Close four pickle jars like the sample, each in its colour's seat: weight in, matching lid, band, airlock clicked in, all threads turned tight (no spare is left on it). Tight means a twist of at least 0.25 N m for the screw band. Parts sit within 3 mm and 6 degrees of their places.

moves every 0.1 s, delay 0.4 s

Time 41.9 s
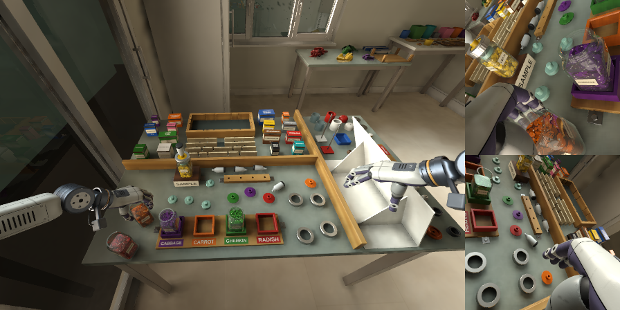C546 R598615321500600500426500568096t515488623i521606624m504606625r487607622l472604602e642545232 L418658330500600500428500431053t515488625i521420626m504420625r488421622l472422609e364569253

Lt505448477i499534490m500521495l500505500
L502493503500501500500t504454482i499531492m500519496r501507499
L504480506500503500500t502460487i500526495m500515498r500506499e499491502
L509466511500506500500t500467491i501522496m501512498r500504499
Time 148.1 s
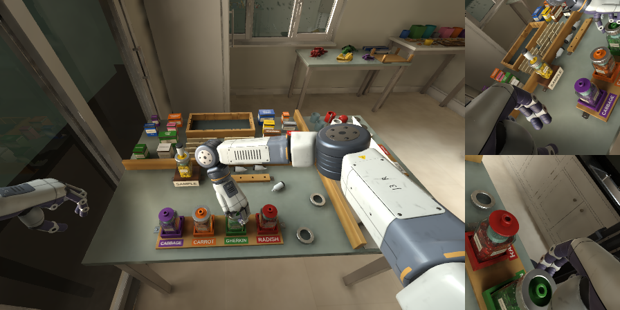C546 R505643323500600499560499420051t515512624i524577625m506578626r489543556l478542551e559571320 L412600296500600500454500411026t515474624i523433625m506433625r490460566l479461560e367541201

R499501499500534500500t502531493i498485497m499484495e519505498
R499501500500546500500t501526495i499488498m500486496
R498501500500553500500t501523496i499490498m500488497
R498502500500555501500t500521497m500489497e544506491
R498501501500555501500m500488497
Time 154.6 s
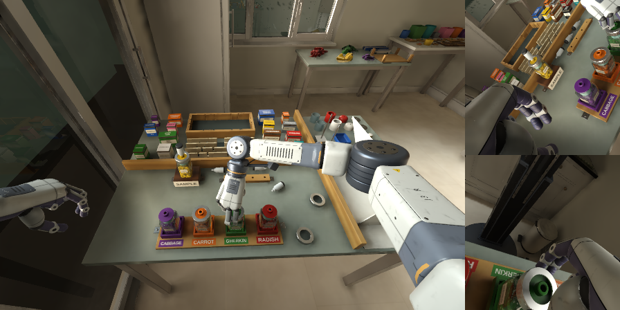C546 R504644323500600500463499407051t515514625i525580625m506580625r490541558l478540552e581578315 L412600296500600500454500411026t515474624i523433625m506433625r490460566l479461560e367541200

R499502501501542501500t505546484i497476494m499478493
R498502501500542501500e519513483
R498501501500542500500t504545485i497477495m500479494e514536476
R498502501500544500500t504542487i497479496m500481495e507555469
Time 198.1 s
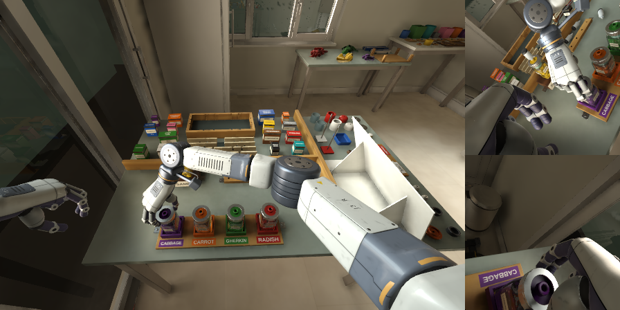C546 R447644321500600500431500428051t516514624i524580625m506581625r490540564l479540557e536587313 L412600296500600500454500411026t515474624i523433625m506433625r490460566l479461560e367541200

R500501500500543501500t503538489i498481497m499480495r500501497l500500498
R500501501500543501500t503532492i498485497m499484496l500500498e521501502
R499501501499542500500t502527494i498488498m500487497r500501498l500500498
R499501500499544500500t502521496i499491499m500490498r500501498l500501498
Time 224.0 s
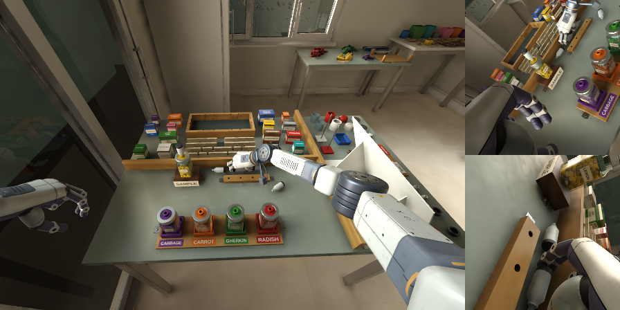C546 R511671391502591541400498508061t515509625i524584625m507584625r490540562l479540556e575596309 L412600296500600500454500411026t515474624i523433625m506433625r490460566l479461560e367541201

R509464474498504507500 L534514542495503480500
R507466462498505510500 L537514543495503479500
R500469455497506512500r500501499l500501498 L537513541495503480500
R493470453497506513500 L536513541494504481500
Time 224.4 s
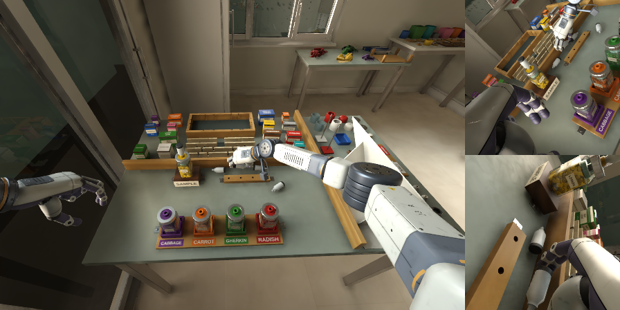C546 R512662390501591541400497509061t515508624i524584625m507584625r490540559l479540553e580590311 L419602304513599497452503412045t515483624i523423625m506423625r490460566l479461560e364545210

R484471454498506513500 L535515542494503480500
R477474456498506512500i499495500r499501499 L535515543494503480500
R471474459499506513500 L536515543494503480500
R468474464499507513500 L536515542494503481500
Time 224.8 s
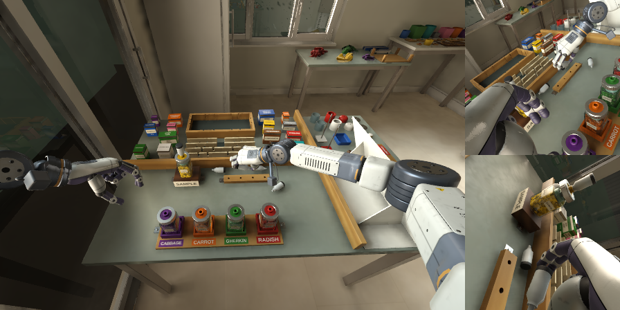C546 R513648375492592539403484516061t515508624i524584625m507584625r490542557l478541551e599583306 L434608321540591487449510414045t515483624i523423625m506423625r490460566l479461560e360555234

R464475469500507512500 L536516542493503481500e528536548
R460478477500506512500 L535515541493503481500
R461482486501505511500 L532513537494502483500
R466488494501505509500 L525511529495502487500e532534528
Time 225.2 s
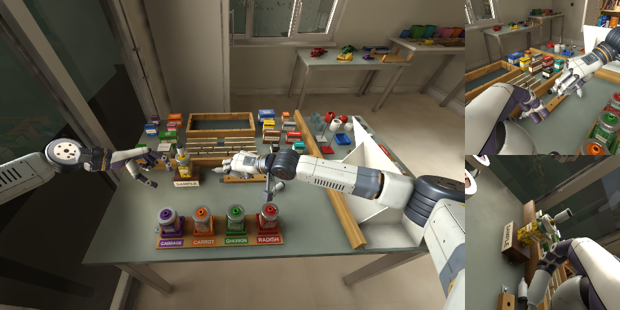C546 R503637358479590539409468525061t515508624i524584625m507584625r490543556l478542551e608586298 L450613337562575477449517416045t515483624i523423625m506423625r490460566l479461560e365568256

R477493499501503505500 L516507518497501492500e522523516
L507504508e512513508
R498499500500500501500
hold
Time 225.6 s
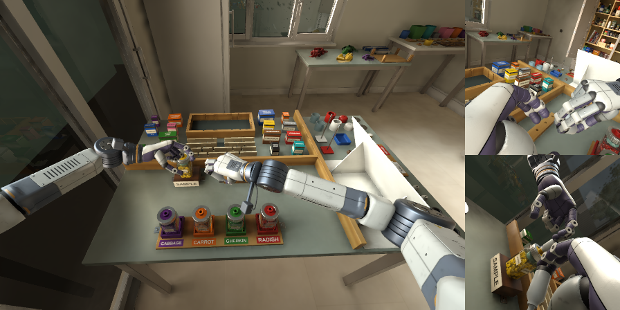C546 R488629349468586541417454532061t515508624i524584625m507584625r490543556l478542551e601601293 L464618353577555468450521416045t515483624i523423625m506423625r490460566l479461560e378583275

hold
L508505497
R500500500 L517511494500499501500e505512497
L524515490
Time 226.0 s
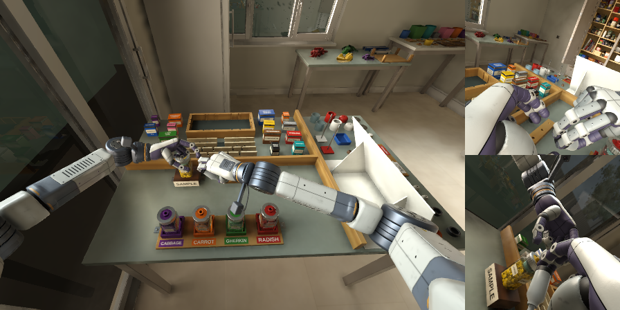C546 R483627349466584542419451533061t515508624i524584625m507584625r490543556l478542551e596606293 L466619356580550466450522416045t515483624i523423625m506423625r490460566l479461560e384590279

L524514490t500493500i500505500m500505500
Rt499512499i500495500 L521512491t500487500i500512500m500511500
L515510494t500487500m500511500
L509505497t500489500i500512500m500512500
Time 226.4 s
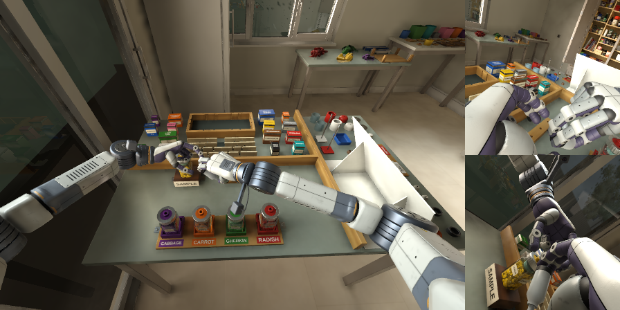C546 R483628349466584542419451533061t515508624i524584625m507584625r490543556l478542551e596606292 L471622354580551467451522416045t515483624i523423625m506423625r490460566l479461560e385591279

Lt500499500i500501500m500501500
Lt501494498i500502499m500501499r500500499l500500499
L500500499t502487496i499504498m500502498r500500497l500500497
Rt502512500i500496500m499494499 Lt502485495i499507498m499505498l501500497
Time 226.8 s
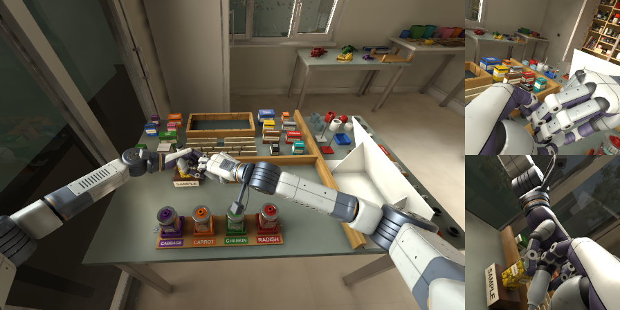C546 R483628349466584542419451533061t514508624i524584625m507584625r490543556l478542551e596606292 L479627351580551467451522416021t515471625i524435625m506435625r490460566l479461560e387596278

Lr500500497
Lt502486496i499509498m500507498r500500497l501499497
hold
Lm500506498r500500497l500500498
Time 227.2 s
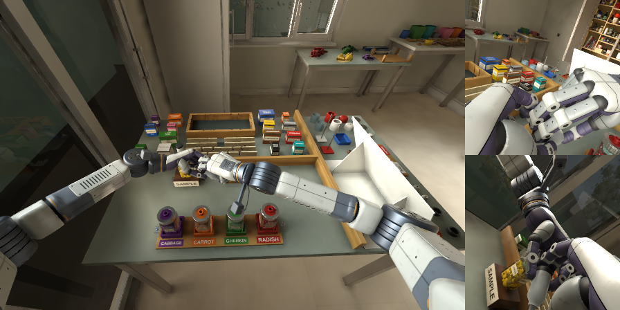C546 R483627349466584542420451533061t514508624i524584625m507584625r490543556l478542551e596606292 L479627351580551467451522416019t515469624i524435625m507436624r490460564l479461558e387596278

Rt500506500i500498500m500497500 Lr500500497l500500498
R500499500t499500500i500499500m500500501
R500499499t500498500i500502500m500502500 Lr499499497l500499498
Rt500496500i500504500m500504500
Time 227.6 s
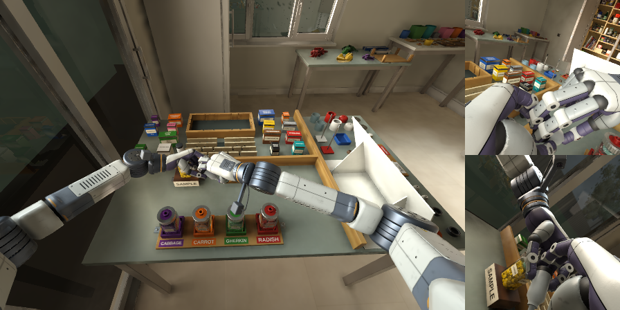C546 R483627349466584542420451533061t515508624i524584625m506584625r490543556l478542551e596606292 L479627351580551467451522416017t515469624i524436625m506437624r490460561l479460554e387596278

R503494497t501494500i500508500m500507499r500499502l500499501
R508482492t501496500i500506500r501497503l501498505
R517473491500499498500i500503500r500498506l500499504 Lt501486496r500498499l500499499
R528471496500497495500r500499504l501498504
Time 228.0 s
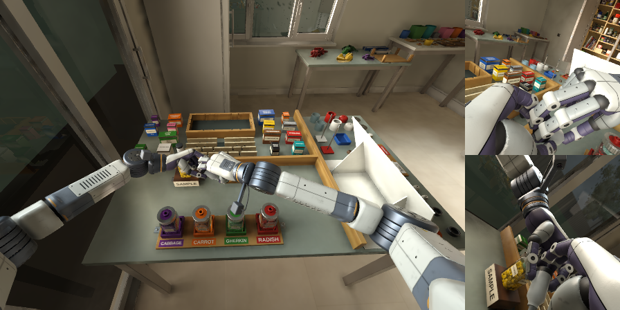C546 R483627349466584542420451533064t514506624i524585625m506585626r490543556l478542551e596606292 L479626351580551467451522416017t515469624i524436625m506437624r490459557l479460552e387596278

R537480509499496493500t500501500r500500503l500499504 L500499495502501504500
R542493524499495491500r500500502l501499504 L500497487505503513500
R543506535499494490500r500500502 L500493477509504522500
R541514540499493489500r500500502 L499490468513505529500
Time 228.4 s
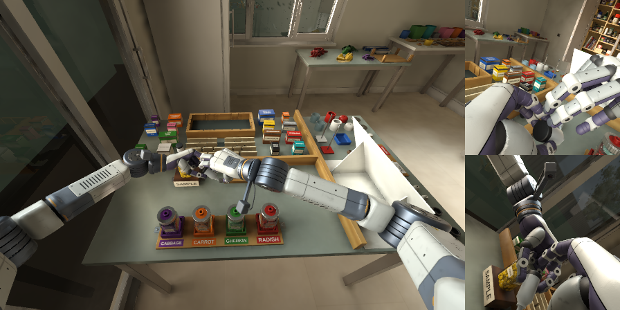C546 R488620346467585542418452533075t515502624i524592625m506592625r490540561l478540555e600603292 L479626351580551467451522416017t515469624i524436625m506437624r490458556l478459551e387596278

R537520540500494490500r500500502 L499491463516506531500
R533524540500494490500r500500502l500500501 L500492462517507532500
R531528539501494490500 L500496463516507531500
R529531539501493490500 L500499465516506530500
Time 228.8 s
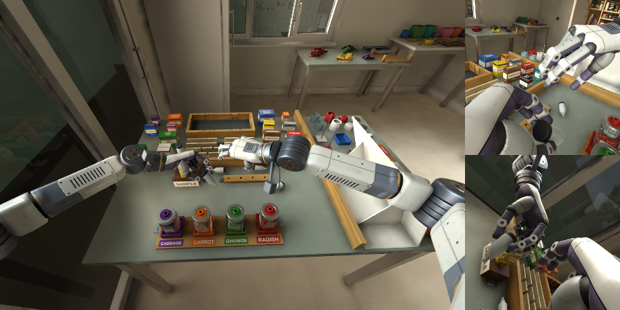C546 R505618356475589539411464526074t515502624i524592625m506592625r490540564l479539559e611586295 L478626345566569469444518419017t514469624i524436625m506437624r490457556l478458551e383589278

R528537537501493490500 L500504470516505527500
R526538535502494490500 L501506478513504521500e508495512
R524542533502494490500 L501506487509503514500
R521544530503494490500 L500504495505502507500
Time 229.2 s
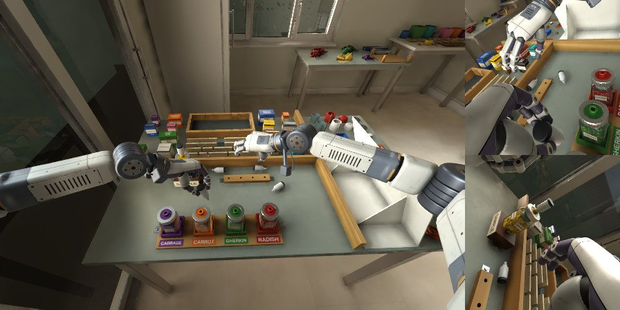C546 R518628373485591538405476519074t515502624i524592625m506592625r490540566l479539560e611578299 L476624330527595484431508428017t514469624i524436625m506437624r490457556l478458551e376570279

R517543524503494491500
R512536516502496492500
R508525509502497494500 L500500499499500500500
R504513503
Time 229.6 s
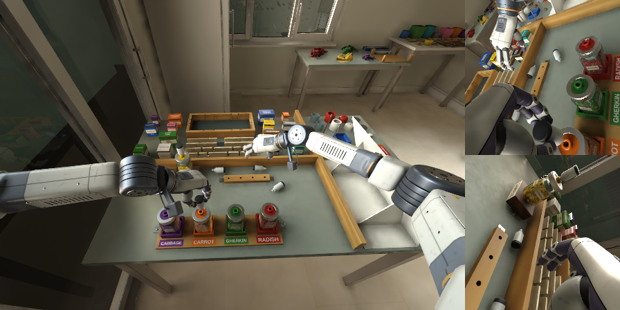C546 R529644387493592538401489509074t515502624i524592625m506592625r490540566l479539560e603584303 L476626322501600499426500432017t514469624i524436625m506437624r490457556l478458551e378567283

hold
hold
hold
hold
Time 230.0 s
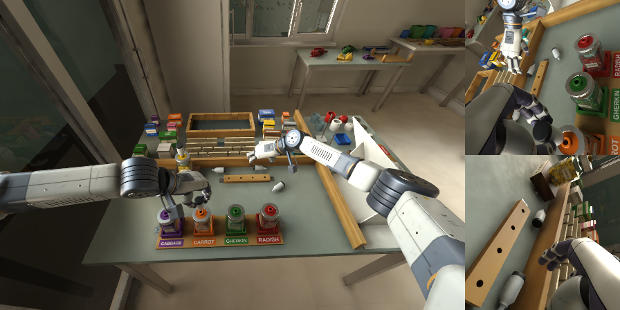C546 R534658392500591540400498503074t515502624i524592625m506592625r490540566l479539560e594590305 L476627322500600499426499433017t514469624i524436625m506437624r490457556l478458551e379568283

hold
L498503501501500498500
L497506500501500496500
L497510500
L499511500
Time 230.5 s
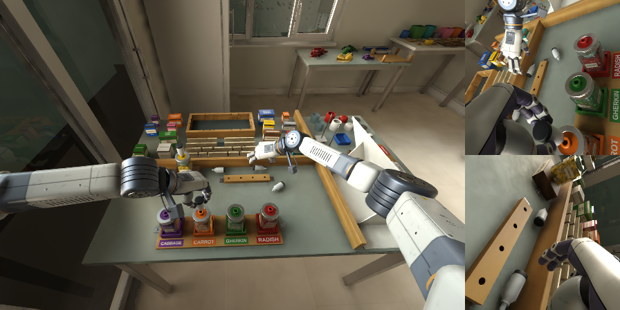C546 R534658393500591541400499503074t515502624i524592625m506592625r490540566l479539560e593591305 L476627322500600499426499433017t514469624i524436625m506437624r490457556l478458551e379568283

L500508500
hold
hold
Li498509497
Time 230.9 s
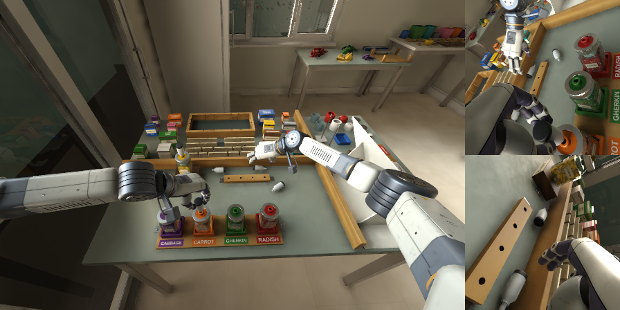C546 R534658393500591541400499503074t515502624i524592625m506592625r490540566l479539560e593591305 L475629322503600500426503433017t514469624i524436625m506437624r490457556l478458551e377569281

hold
L500502500t503476491i498514495m500510495l500500501
L500506501t505464483i497520492m499516492
L500510500i497521492m499516492
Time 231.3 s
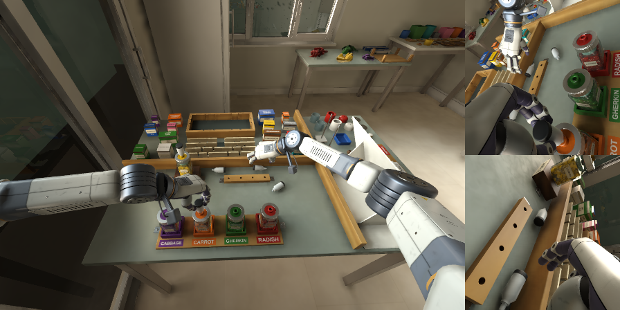C546 R534658393500591541400499503074t515502624i524592625m506592625r490540566l479539560e593591305 L475631322503600500426503433017t514469624i524436625m506437624r490457556l478458551e377570281

L501511500t505463483m499517492
L500513500t506464483i497522491l500500499
L500516501
L499518501t507463481i497520492
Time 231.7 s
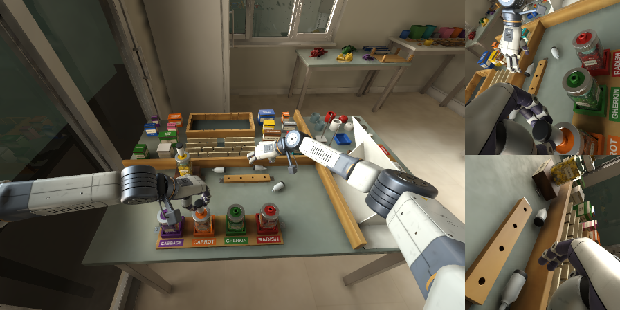C546 R534658393500591541400499503074t515502624i524592625m506592625r490540566l479539560e593591305 L475632322503600500426503433016t514468623i524436625m505438624r490457556l478458551e377571281

hold
L499512501
L500505501
L500499501
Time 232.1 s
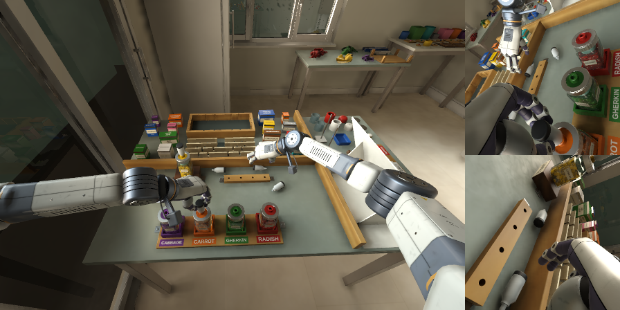C546 R534657393500591541400499503074t515502624i524592625m506592625r490540566l479539560e593591306 L475633323504600502426504433015t513468623i524437625m504439623r490457556l478458551e378572282

L500495501
L500493500
hold
hold
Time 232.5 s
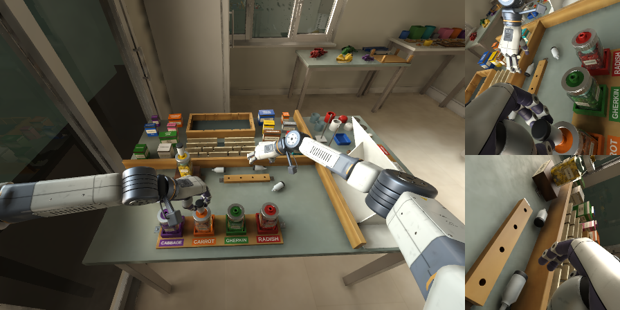C546 R534658393500591541400499503074t515502624i524592625m506592625r490540566l479539560e593591306 L475633323503600501426503433014t514467623i525436625m504439624r490457556l478458551e377571281

hold
hold
L500501500
L500503500t505471488i497515495m501512495
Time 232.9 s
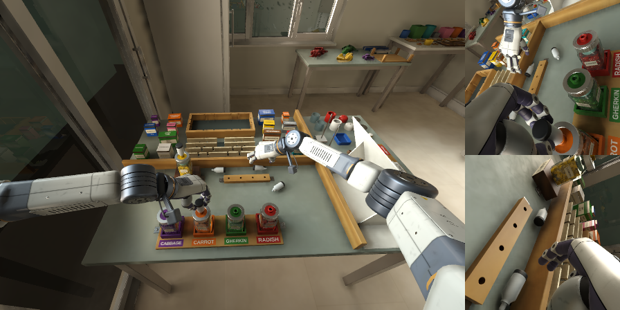C546 R534658393500591541400499503074t515502624i524592625m506592625r490540566l479539560e593590305 L475631322503600500426503433014t514467623i525436625m504439624r490457556l478458551e377571280

L500504500t501490497i499505498m501504498
L500502500t500501500i500499500m500499500
L500501500t500503500i500497500m499497500
Lt500504500i500495500m499495500
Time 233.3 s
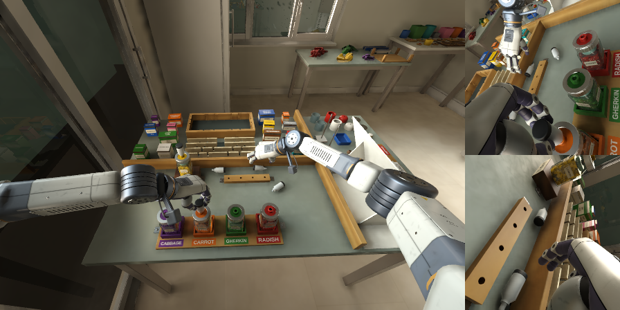C546 R534658392500591541400499503074t515502624i524592625m506592625r490540566l479539560e593590305 L475632322503600500426503433014t514467623i525436625m504439624r490457556l478458551e377571280

Lt501510500i499491500m500490500r500502503l501501504
Lt502511501i499495500m501493501r500503504l501501503
Lt501506501m502496501r500501505l501502505
Lr500501503l500501503
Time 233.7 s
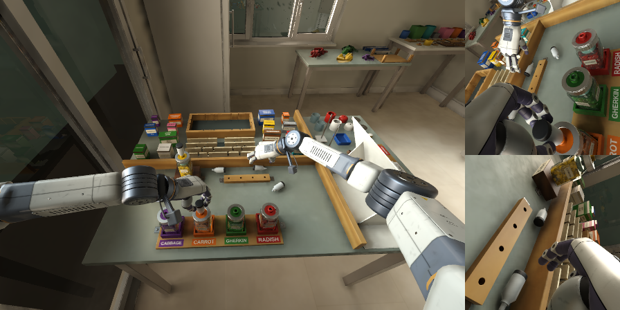C546 R534658393500591541400499503074t515502624i524592625m506592625r490540566l479539560e593591305 L475633323503600500426503433022t513471623i525433625m504435624r490457556l478458551e377572280

Lt500499500
R500507501e497500502 Lr500500502l500500502
R500520501 Lr500500502
R500529501 Lr500500502l501500502
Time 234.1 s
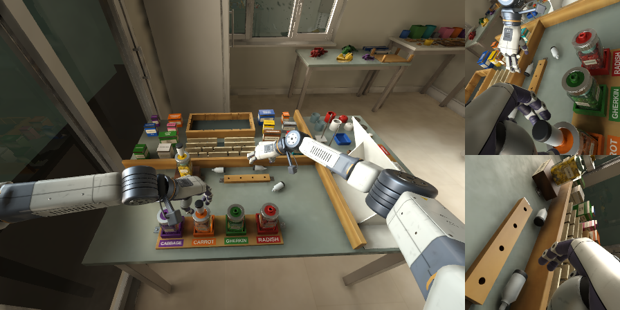C546 R534658393500591541400499503074t515502624i524592625m506592625r490540566l479539560e593591305 L475633322503600500426503433037t515480624i524427625m506428625r490459561l478460555e377572280

R500531500 Lr500500502l501500502
R500524500 Lr500500502
R500514500 Lr500500502
R500506500t500512500i500488500m500488500
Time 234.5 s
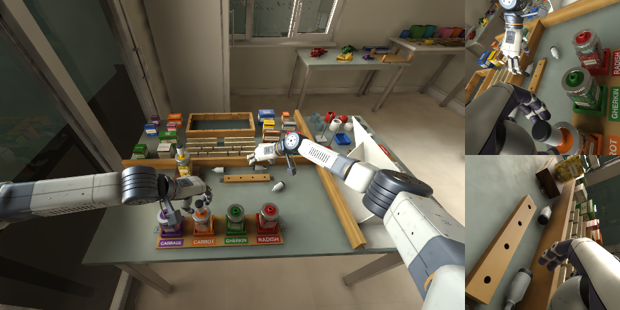C546 R534662393500591541400499503074t515502624i524592625m506592625r490540566l479539560e592591306 L475633322503600500426503433036t515479624i524427625m506428625r490460563l478461557e377572280

R500502500 Lm500499500
Rt500511500i500489500m500488500
Rt500501500i499500500m500501500
Rt500507500i499499500m500500499r500500499l500501498 L500500500
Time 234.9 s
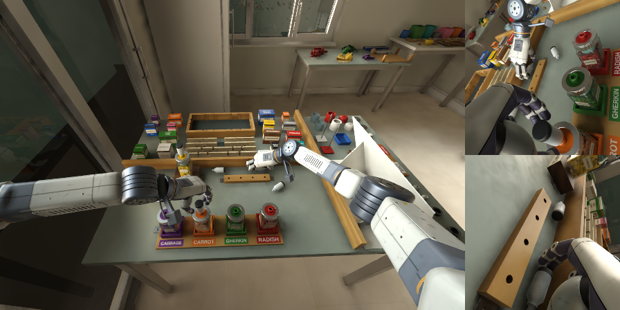C546 R534671393500591541400499503074t515503624i524591625m506591625r490540566l479539560e586596305 L475633322503600500426503433036t515479624i524427625m506428625r490460566l479461559e377571280

Rt500512499i499497500m500498499r500500497l501500497
Ri500495500m500496500l501500497
Rt501512500i500493500m500494500r500500497l501501497
Rm500493499r500500497l501501497
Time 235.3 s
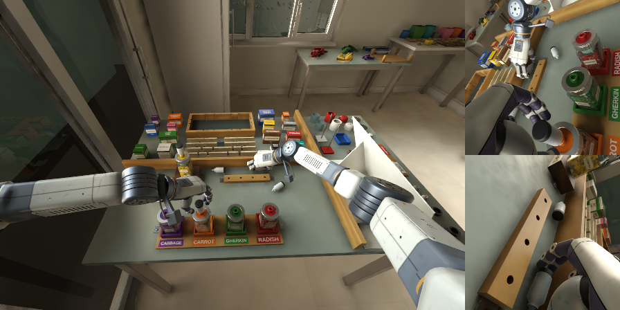C546 R534671393500591541400499503063t515507625i524585626m506584625r490540566l479539560e586597305 L475633322503600500426503433036t515479624i524427625m506427625r490460566l479461559e377571280

R500498500 L500498500
R500486500t501512499r500500497l500500498 L499487500500499499500
R500470500499500501500 L496475500498497498500t500505500i500495500m500495500
R495458496498499503500r500501497l500500498e521479502 L483469500492488494500e485480483
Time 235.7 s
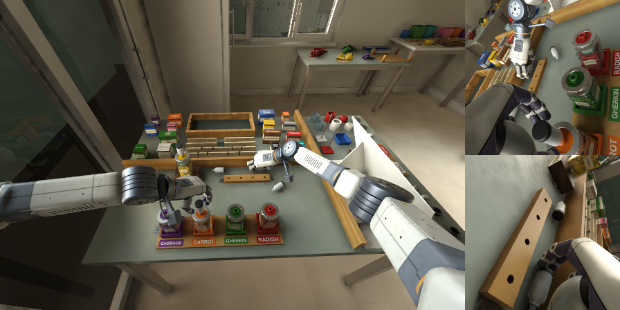C546 R534671393500591541400499503061t515509624i524585626m506585625r490540562l479540556e586597305 L475632322503600500426503433036t515479624i524427625m506427625r490460566l479461559e377571280

R488456490497498506500 L468470501487478488500e477480467
R476460482495496510500 L457474509484471483500m500499500e473482456
R466469475493494514500r499501499l500501499 L456480518485470481500
R461475471491493516500 L463486533487470479500
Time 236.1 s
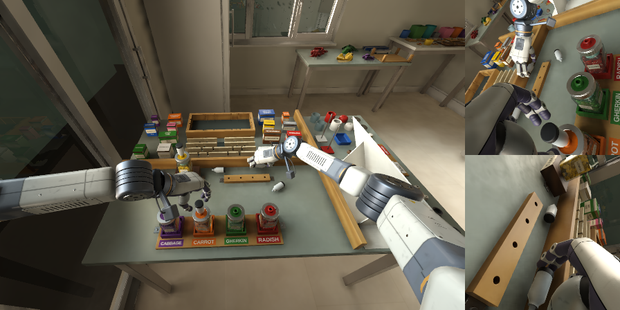C546 R534663393499592540400498504061t515509625i524585626m506584625r490540559l479540553e589594305 L474626322505600498428503430041t515481624i524425625m506425625r490460566l479461559e376569279

R461479471490493517500 L474493542489470477500
R461480472491493517500r500501499l500501499 L490499546491470477500
R460482471491493517500e493511498 L503502543494472478500
R460481471491493516500 L512502532497477482500
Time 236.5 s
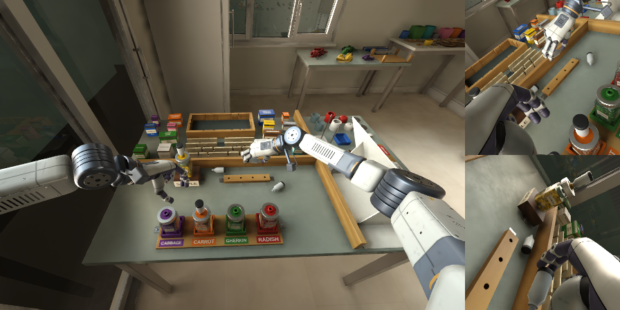C546 R523649385483593533401483498061t515509624i524585626m506584625r490541557l479541552e595590305 L459616327532594486461499408046t515484624i524423625m506422625r490460566l479461559e368563265

R459482470490493516500 L514500521499483486500
R459482470490493516500 L510499510500490492500
R458484469490493516500 L505500504
R460484471490493515500e482515498
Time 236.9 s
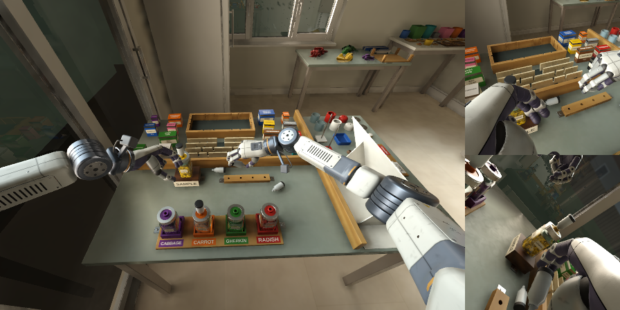C546 R506641372460590518409460493061t515509624i524585626m506584625r490542556l478542551e594594303 L457615344564577495499495400046t515484624i524423625m506422625r490460566l479461559e367565263

R461485472490493514500e480514498
R468487477492494512500e482512498
R476491483494496509500
R488495491
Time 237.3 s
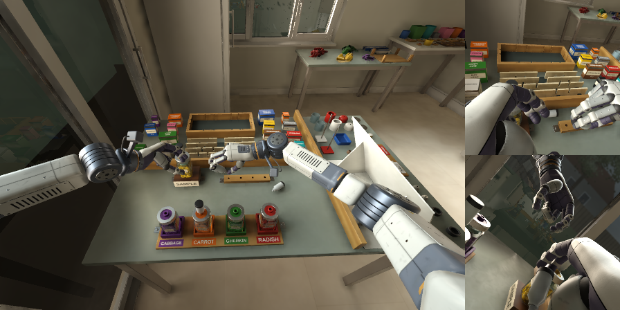C546 R489633359440580502420440491061t515509624i524585626m506584625r490542556l478542551e588600302 L460614349571570503511494401046t515484624i524423625m506422625r490460566l479461559e369569266

hold
hold
hold
hold
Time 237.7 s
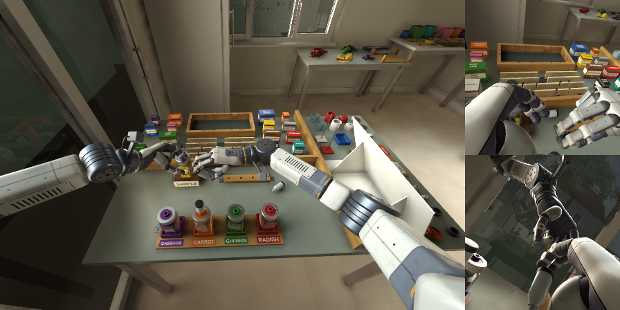C546 R476628350429570489431428492061t515509624i524585626m506584625r490542556l478542551e582605301 L460615349571570503511494401046t515484624i524423625m506422625r490460566l479461559e369569266

L507508502500501501500
L515515503
L521521503499501500500
L521521502t500494500i499506500m500506500
L519519501t500488500i499512500m500512500
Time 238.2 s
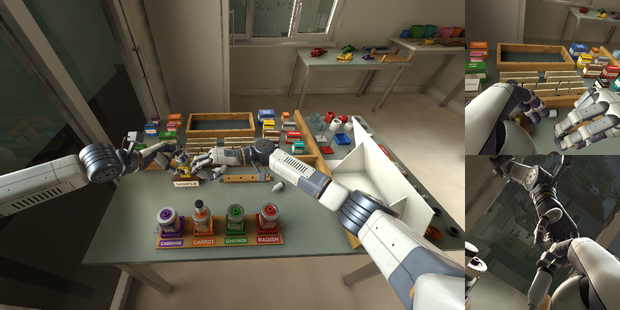C546 R476628350429569489431428493061t515509624i524585626m506584625r490542556l478542551e581605301 L460615349571570503510494401046t515484624i524423625m506422625r490460566l479461559e369569266

L514514500t500488500i500512500m500512500e508510509
L507507500t500489500i500512500m500512500
L503503499t500491500i500505500m500505500
Lt500502500i500501500m500505500
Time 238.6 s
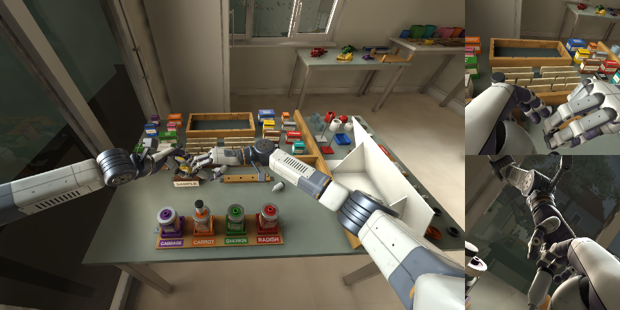C546 R476628350429570489431428493061t515509624i524585626m506584625r490542556l478542551e581605301 L467622350571571501509493401044t515483624i524424625m506424625r490460566l479461559e373575271

Lt501495498i499503499m500503498
Lt501489496i499507498m500506497r500500497l500500498
Lt501485496i499507498m500506497
Li499507498r500500497l501500497
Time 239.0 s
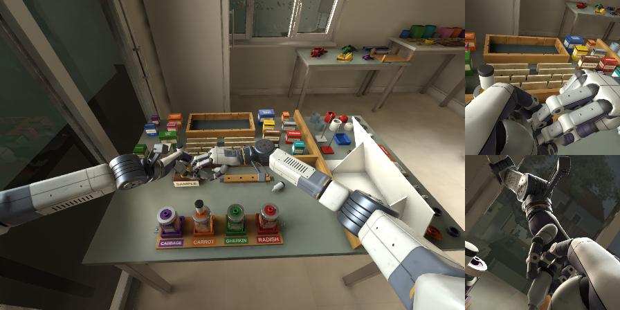C546 R476628350429570489431428493061t515508624i524584626m506584625r490542556l478542551e581605301 L471625350571571502509493401020t515471625i524436626m506437626r490460566l479461559e375577274

Lt501486496i499508498m500508497r500500497
Ll501499498
Rt499506500i500497500m500498500 Lt501485496r500500497l500500498
R500499500t499500500i500499500m500500501 Lm499508497r500500497l500500498
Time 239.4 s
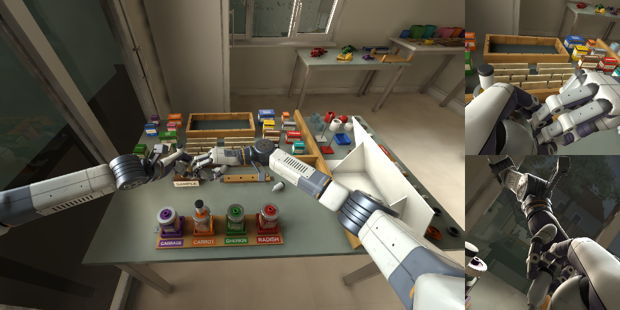C546 R476628350429570489431428493061t516508624i524584626m506584625r490542556l478542551e581605301 L471625350571571502509493401018t515470624i524437625m506437625r490460564l478461558e375577274

R501499500t500498500i500502500m500502500 Li498509497l500500498
Rt500496500i500505500m500504500 Lt502484495r500499497l500499498
R506494501t500495500i500507500m500507500r500499502l500499501 Ll500499498
R515485502i500507500r500497503l501497503
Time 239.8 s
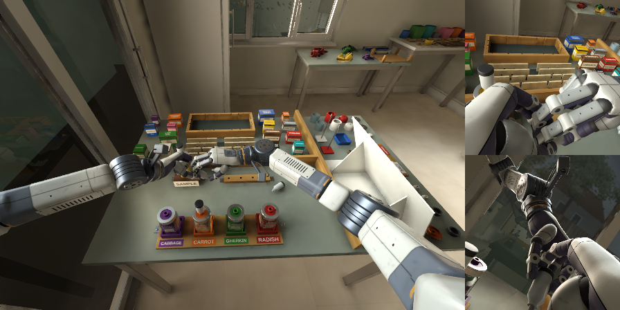C546 R476628350429570489431428493061t516508624i524584626m506584625r490542556l478542551e581605301 L471625350571571502509493401018t515470624i524437626m507438625r490460561l479460555e375577274

R524478503500504494500t500498500i500503500r500499506l500499504
R526478502501512484500l500499503 Lr499499499l500499499
R525481500501517476500i500499500r500499503l500501504e549447508 L498499497500504503500
R522485498500519474500r500500502 L492498491501510508500
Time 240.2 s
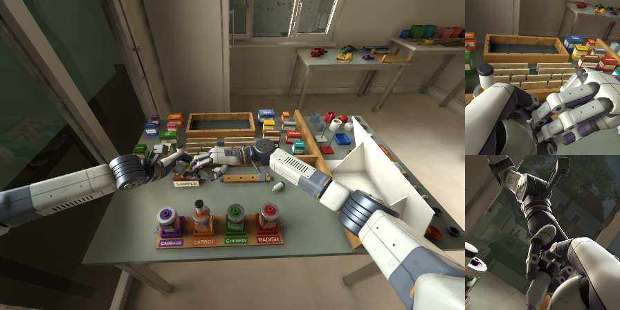C546 R477627350429570489431428493070t516504624i524589626m506588625r490542556l478542551e582605301 L471625350571571502509493401017t515470624i524437625m506438625r490459557l478459552e375578274

R520488498498520474500r500500502 L486496486501515513500r500498499
R519492498496520474500t499500500r500500502l500500502 L483496481502519516500
R520493500494520474500r500500502 L480495477504523519500
R520495501493520475500r500500502 L479495473506527521500
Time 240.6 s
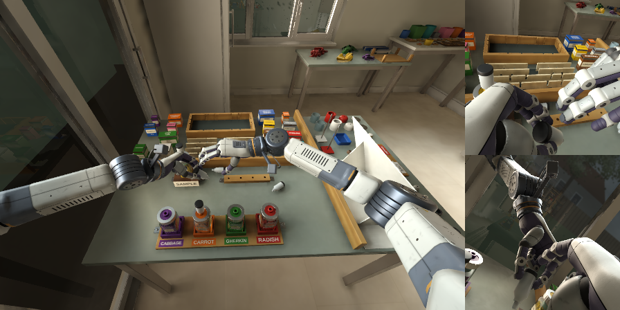C546 R487619351442582498418443502075t516502624i524592626m506591626r490540562l478540556e596593302 L471626349570572500508493401017t515470624i524437625m506438625r490458556l478458551e374577274

R518496501493518479500l501499501 L477495469509530523500
R514497501494514484500 L475497466512532524500
R507498500496507491500 L474501465515532522500
L477504468515530519500
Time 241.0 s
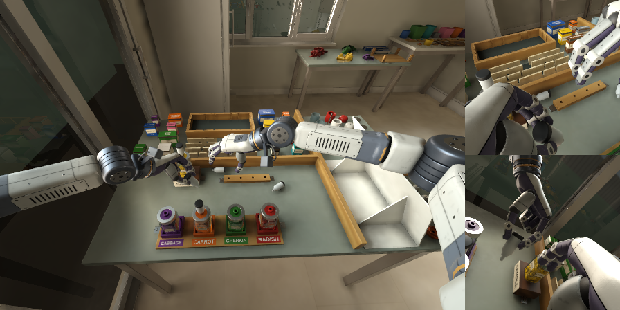C546 R497616351476597506407476528075t515502624i524591626m506591626r490540565l478540559e604565308 L464624342551585488484496401017t515470624i524437625m506438625r490457556l478458551e371567272

R500500500 L482508475513524514500
L488508484509517509500
L494506492505509505500
hold
